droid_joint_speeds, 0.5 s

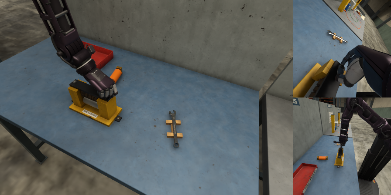R joints -15 127 -78 122 -86 32 -6, 6 -503 125, 0 -1 -100, -99 -15 0, 4, tips 15 26 90, 15 50 92, 5 37 53, -8 34 48, -18 34 43. Torso joints 741. Base. Camera -326 -208 573, 34 -60 -72, -84 -54 5

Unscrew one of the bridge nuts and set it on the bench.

[0.61, -0.23, -0.40, -0.79, 1.75, 0.85, -0.12, 0.90, -0.001, -0.003, 0.000, 0.000, 0.005, 0.000, 0.000, 0.000, 0.004, 0.000, 0.000, 0.003, 0.000, -0.002, 0.003, -0.001, 0.000, 0.000, 0.000]
